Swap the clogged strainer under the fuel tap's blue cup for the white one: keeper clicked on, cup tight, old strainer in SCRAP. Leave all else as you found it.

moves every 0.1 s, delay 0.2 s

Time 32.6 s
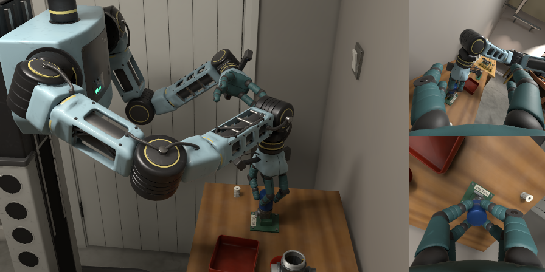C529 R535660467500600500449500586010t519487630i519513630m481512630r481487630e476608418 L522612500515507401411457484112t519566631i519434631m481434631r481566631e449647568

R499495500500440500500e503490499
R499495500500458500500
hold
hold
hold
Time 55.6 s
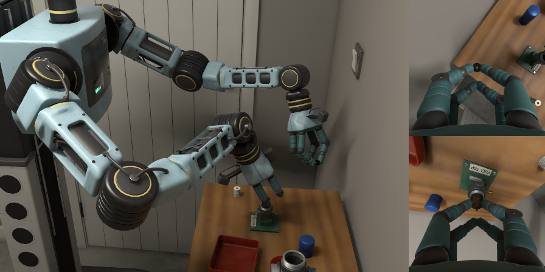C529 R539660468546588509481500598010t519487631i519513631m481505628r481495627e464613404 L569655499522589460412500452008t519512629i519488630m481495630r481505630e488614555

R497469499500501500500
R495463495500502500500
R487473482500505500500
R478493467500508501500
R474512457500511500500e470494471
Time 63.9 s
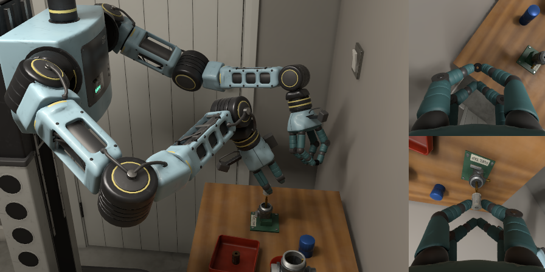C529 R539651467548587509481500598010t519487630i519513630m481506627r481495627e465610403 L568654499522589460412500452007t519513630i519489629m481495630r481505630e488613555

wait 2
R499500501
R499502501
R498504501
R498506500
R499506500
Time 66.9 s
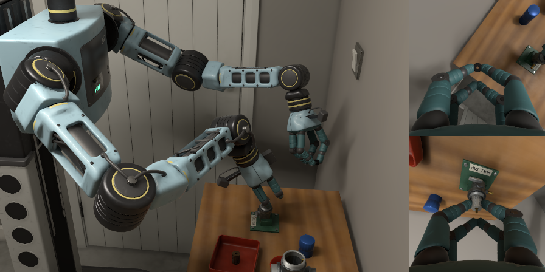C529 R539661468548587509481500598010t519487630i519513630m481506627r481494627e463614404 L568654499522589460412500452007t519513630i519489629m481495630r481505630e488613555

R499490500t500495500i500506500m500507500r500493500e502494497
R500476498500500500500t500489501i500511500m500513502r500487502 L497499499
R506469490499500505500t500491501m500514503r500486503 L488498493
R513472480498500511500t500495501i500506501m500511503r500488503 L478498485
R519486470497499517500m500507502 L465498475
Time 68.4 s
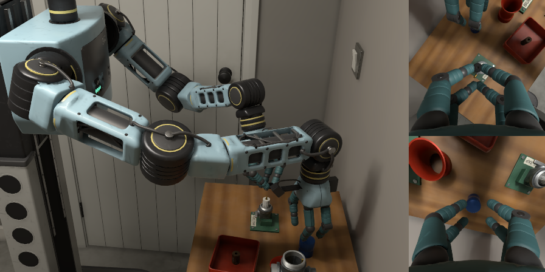C529 R555663442500600501480499598033t518476631i519525631m481525631r481476631e480602422 L535655473522589460412501452007t519513630i519489629m481495630r481505630e477629552

hold
L500502501
hold
Li500538471
hold
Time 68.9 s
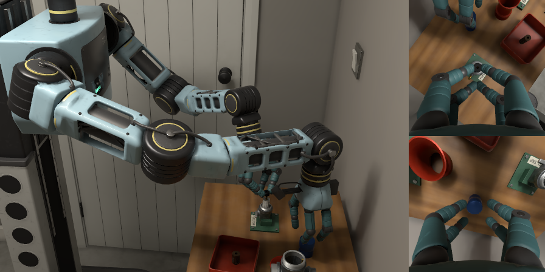C529 R555664441500600500480500598033t518476631i519525631m481525631r481476631e480603423 L533659471522589460412500452007t519513630i519489629m481495630r481505630e475630551

hold
L499500501
L500502501
L500504502
L500504502
L499504501
L499504501
L499503501
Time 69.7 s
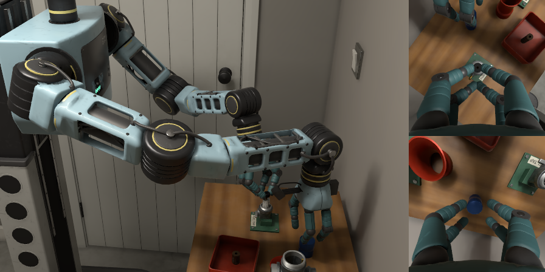C529 R555664441500600500480500598033t518476631i519525631m481525631r481476631e480603423 L533660472522589460412500452007t519513630i519489629m481495630r481505630e475631551

L499502501
hold
hold
hold
L499502501
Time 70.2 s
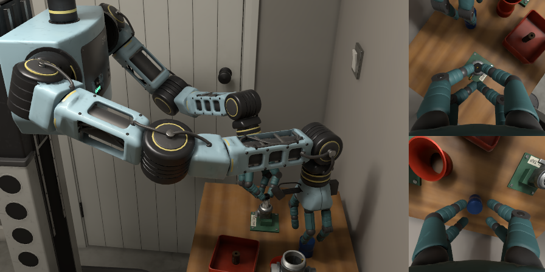C529 R555664441500600500480500598033t518476631i519525631m481525631r481476631e480603423 L533661472522589460412500452007t519513630i519489629m481495630r481505630e474631551

L499504501
L499506501
R499501501 L499507501
R500510499 L499508501
R500519498499500500500
R500523498 L499504501
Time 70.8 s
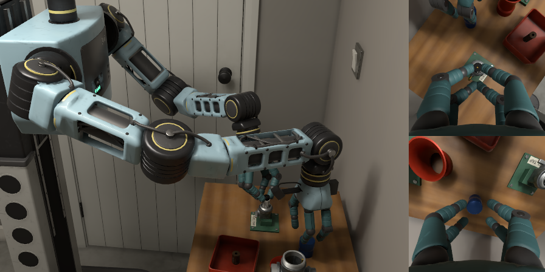C529 R555664441500600500480500598033t518476631i519525631m481525631r481476631e480603423 L533662472522589460412501452007t519513630i519489629m481495630r481505630e474631552

R500520498 L499500501501500501500
R500513499
R499505500500500500500 L499500501
hold
hold
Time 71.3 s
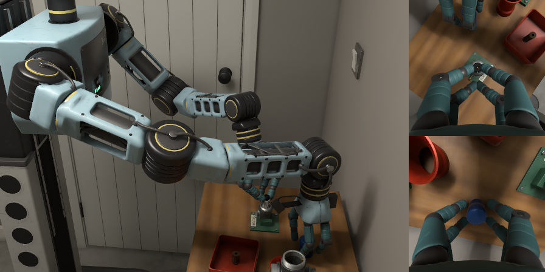C529 R556673440500600500480500598033t518476631i519525631m481525631r481476631e481605427 L533662472522589460412500452007t519513630i519489629m481495630r481505630e474632552

hold
R499499501
Rt500506500i500493500m500494500r500506500 Lt500479489i500531481m500529479r500471479
Rt500502500i500497499m500498500r500502500 Lt500492497i500512495m500511494r500489494
Rt500504499i500492498m500493498r500507498 L499502501t500501500i500499500m500499500r500501500
Rt500505500i500494500m500495500r500505500 Lt500503500i500497500m500497500r500503500
Rt500504500i500496500 L500499501t500505500i500496500m500495500r500505500
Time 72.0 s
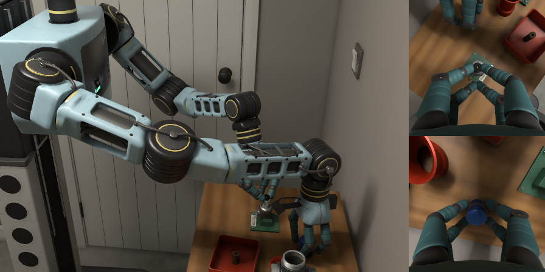C529 R556673440500600500479500598028t518478631i519523631m481523631r481478631e481605427 L533662472522589460412500452008t519513630i519489630m481495630r481505630e474631551

Rt500504501i500497501r500503501 L500487501t500518500i500482500m500479500r500521500
Ri500496500m500496500r500504500 L501473502t500525500i500478500m500476501r500524501
Rt500501500i500498500m500499500r500502500 L510466510t500515501i500484501m500479501r500521501
R498497501t500504498i500493498m500494498r500506498 L523467520t500504500m500488500r500512500
R497487503500499500500t500503498i500495498m500496498r500504498 L536480530e519481510
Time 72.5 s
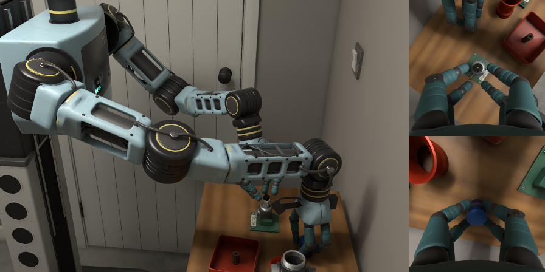C529 R556673440500600500479500598017t518483631i519516631m481517631r481484631e481605427 L534659472522589460412500452038t519529630i519475631m481479631r481521631e475630551

R495475506500496500500t500505499i500494498m500495499r500505499 L544494536t500498500
R489469514500490500500t500505499i500493498m500495499r500505499 L548504539
R482470521500484500500i500492497m500494498r500506498 L548507540m500499500r500501500
R478474526500479500500t500506498i500490496m500492497r500508497 L545507538500500500500
R477477528500478501500t500506498i500489496m500491497r500509497e497495490 L541507535
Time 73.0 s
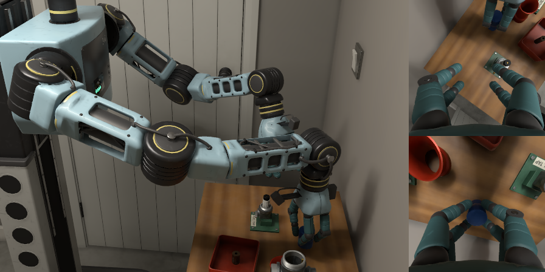C529 R554666443500600500475500597013t519485631i519515631m481514630r481487630e480604423 L550651484521589460412500453050t519533631i519467631m481468631r481532631e482623555

R478479529500478501500t500507497m500491496r500510496 L532505527
R478479529500478501500t500507497i500488495m500491496 L522504519
R478479529500477501500 L511502511500499499500
R477479528500477501500m500491497r500510496
R479481526501479501500
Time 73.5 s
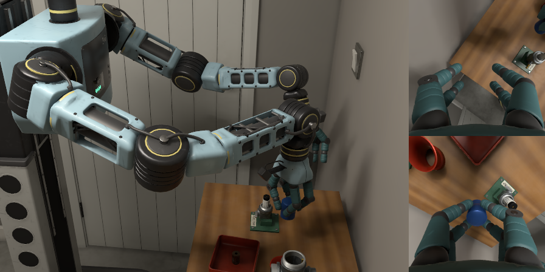C529 R545656455501600499445501583011t519486630i519513630m481512630r481488630e478602417 L567654498520589460412499453050t519533631i519467631m481467631r481533631e488614556

R481485524501481501500
R486496518500486501500 L499500500
R490505512500491500500t499505499i500491497m500493498r500508497
R495507506500495500500t499503499i500493497m500495498r500506497
hold
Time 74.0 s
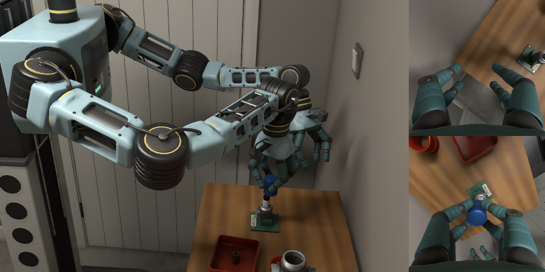C529 R537649466500600500422500562010t519487630i519513630m481512630r481488630e478601417 L568655499521589460412499452050t519533631i519467631m481467631r481533631e488613556

hold
Rr500506498
hold
hold
hold
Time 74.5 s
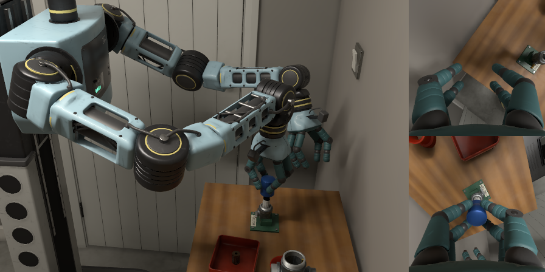C529 R536651467500600500419500558011t518486630i519513630m481513630r481487630e478602417 L568655499521589460412499452050t519533631i519467631m481467631r481533631e488613556

hold
L498499501
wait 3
R498508500
R498517499
R498522499
R498521499
